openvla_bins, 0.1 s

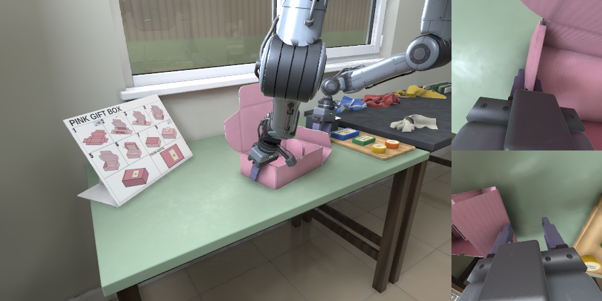R 388 -51 1104, -12 96 24, 78 -6 63, 63. L 105 84 918, -21 75 63, 77 -28 58, 14. Base. Camera 446, -6 -93 -37

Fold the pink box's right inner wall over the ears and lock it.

121 126 121 126 127 131 173 128 128 128 128 128 128 27 128 128 128
